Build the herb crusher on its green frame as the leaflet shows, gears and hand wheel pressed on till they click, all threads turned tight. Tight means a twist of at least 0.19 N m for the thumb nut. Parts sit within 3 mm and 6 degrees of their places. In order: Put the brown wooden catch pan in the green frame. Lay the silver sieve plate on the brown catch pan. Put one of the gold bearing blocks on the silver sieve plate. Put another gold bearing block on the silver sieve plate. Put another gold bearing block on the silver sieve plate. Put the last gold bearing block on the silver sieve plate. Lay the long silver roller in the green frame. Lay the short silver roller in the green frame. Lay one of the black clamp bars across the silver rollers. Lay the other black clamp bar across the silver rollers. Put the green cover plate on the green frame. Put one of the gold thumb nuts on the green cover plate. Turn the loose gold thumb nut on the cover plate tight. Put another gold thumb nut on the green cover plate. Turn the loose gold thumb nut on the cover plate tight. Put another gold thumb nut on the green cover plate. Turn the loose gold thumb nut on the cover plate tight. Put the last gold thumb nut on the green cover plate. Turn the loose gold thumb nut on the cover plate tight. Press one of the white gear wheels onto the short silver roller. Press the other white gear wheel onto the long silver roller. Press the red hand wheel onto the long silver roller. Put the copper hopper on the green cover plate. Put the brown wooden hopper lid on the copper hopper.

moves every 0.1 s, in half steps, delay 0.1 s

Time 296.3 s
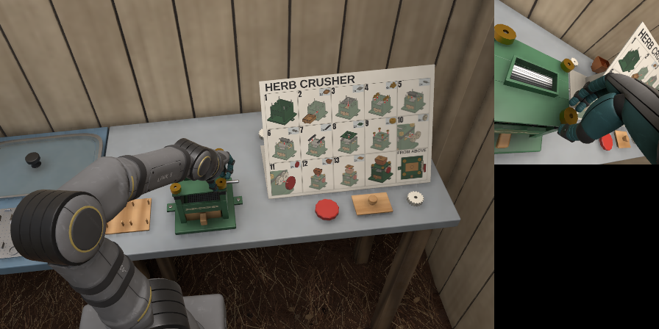C548 R474702419499600500531500595031t512518604i518561606m504561605e445615331

R502504501500382500500
R503500503502372499500
R503496503504364501500
R502498501502358501500
R504498501502356501500e592530576
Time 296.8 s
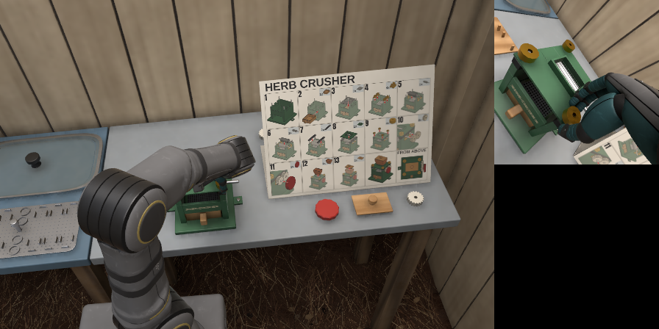C548 R474703419500600499448500585031t512518604i518561606m504561605e461616341

R504500499500354500500
R504500499500354500500
R504500501500354500500
R502500501500356500500
R502500501500370500500
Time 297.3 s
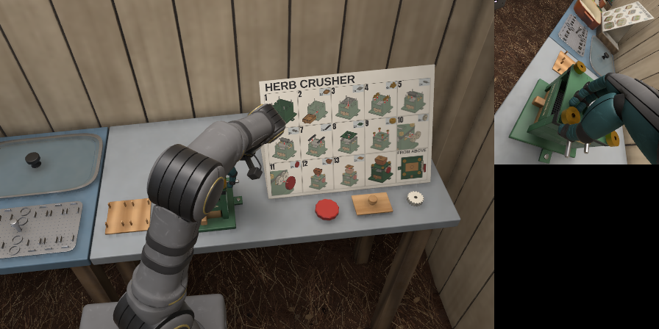C548 R475703419500600500400500499030t512518604i518561606m504561605e476625358

R502498501499388498500
R502498501499422498500
hold
hold
hold
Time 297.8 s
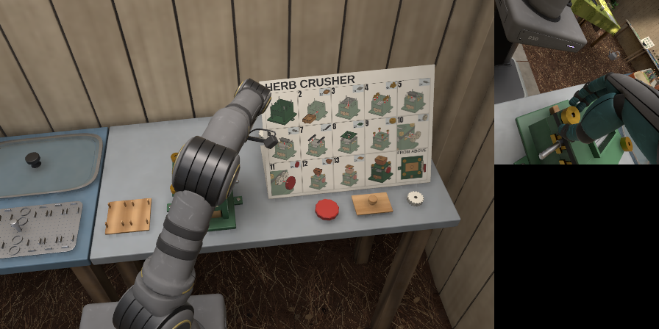C548 R475703419500600500420500440030t512518604i518561606m504561605e478631365

hold
R500500500500502500500t500504500i499495500m500497500
R500500500500506500500t500505500i499494500m500495500
R500500500500508500500t500505500i500494500
R500500500500510500500t500505500i500494500m500495500
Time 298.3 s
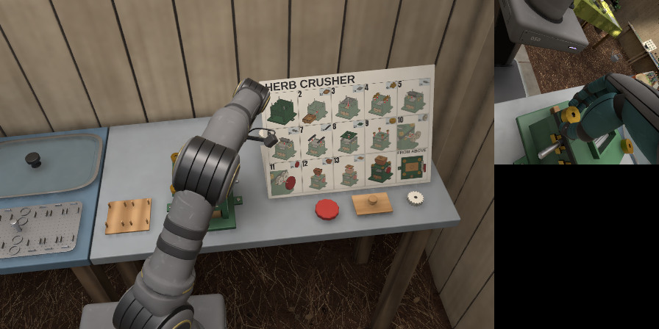C548 R475703419500600500419500442022t512521605i518556606m504557605e478630365

R500500500500512500500t500499500i500494500m500495500
R500500500500518500500t500499500i500499500
R500500500500536500500t501502499i500497499m499500500
R501500502500562500500t501509498i500494498m500500499
R501500502500598500500t501514497i499490497m500497499
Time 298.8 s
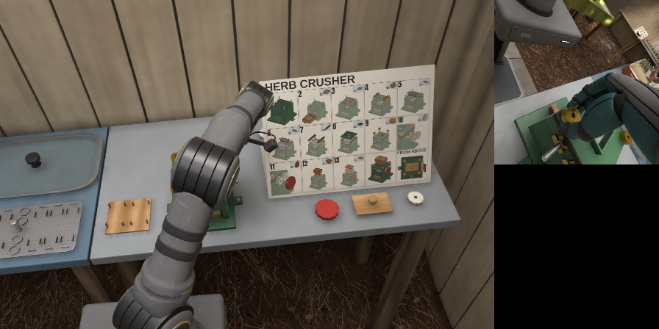C548 R475703419500600500409500458019t513522604i518553606m503555605e478628362

R501498502500628500500t501516496i499489496m500495498
R501498502500646500500t501514496i499489496m500494498
R501498502500654500500t501514496
R501498502500656500500
R501498502500658500500
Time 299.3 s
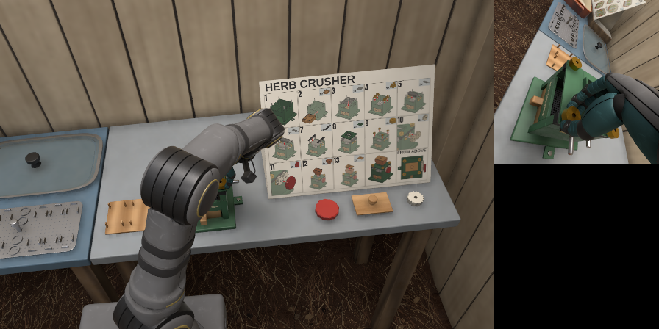C548 R474703419500600499415501552017t512524604i518552605m503554605e468618347

R502498501500658500500
R502498501502654499500
R504498501502638499500
R504498501502622499500e417500461
R502496501502608499500
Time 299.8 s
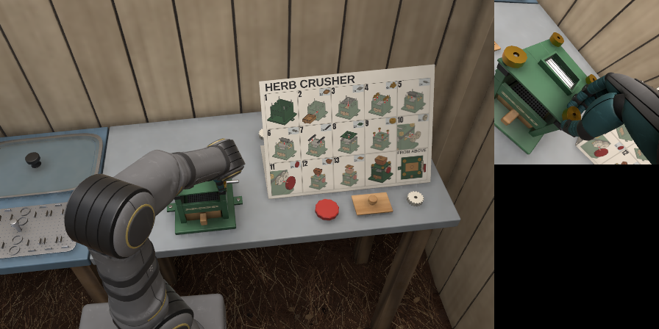C548 R474703419499600499502501600017t512525604i518553605m503555605e450614333

R502494501502606499500e365524510
R502496501501608498500
R504498501499616498500
R504504501498632499500e296632579
R504504501498644501500
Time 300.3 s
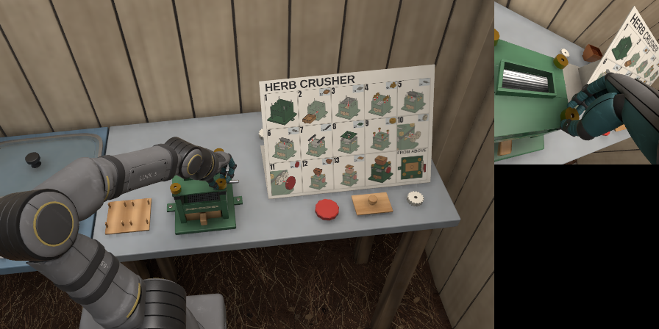C548 R474703419499600501573500569017t513524604i518553605m503554605e417626339

R504504499498654501500
R504502499498658501500
R503504497498658499500
R503504497498652499500e526574618
R501502498498630499500
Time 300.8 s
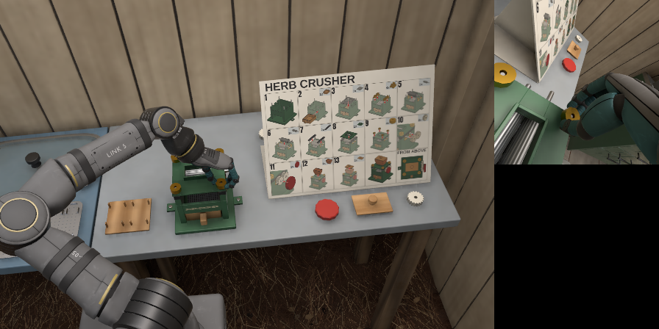C548 R475703420500600501594500467016t513524604i518552605m503554605e402654363

R501502498498602501500
R501500498498562501500
hold
hold
hold
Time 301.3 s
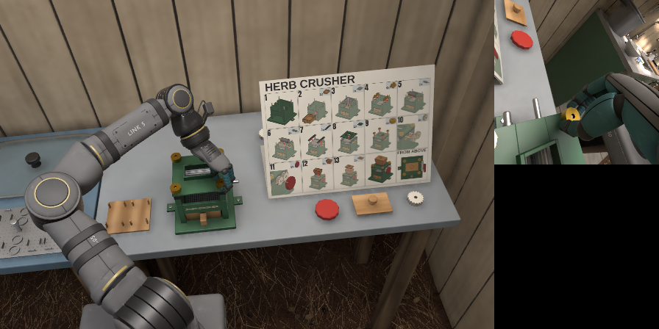C548 R475703419501600499569499428017t513523604i518552605m503553605e409657373

hold
Rt500510497i499494498m500497499
R498498499501494502500t500502500i500499500m500499500
R498498499501472502500t500499500i500501500m500501500
R498498499501442502500t500499500i500502500m500502500
R498500501502404501500t500499500i500502500m500503500
R498498501502376501500t500498500i500502500m500503500
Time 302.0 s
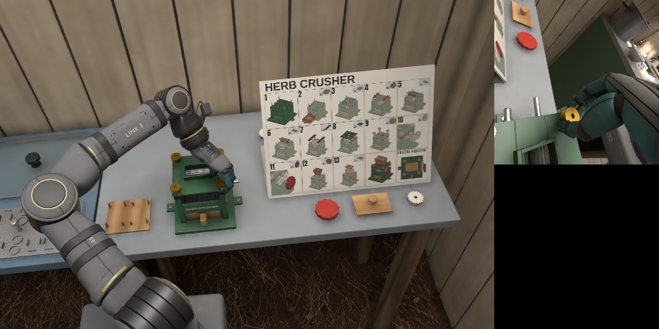C548 R475703419500600499581500441021t513521605i518554605m503555605e405655368

R498498501500360500500t499495500i500506500m500505500
R500498500500354500500i500507500m500505500
R498500501499352498500t499498500
R500500500502352499500i500502500
R498498499502354499500t500501500
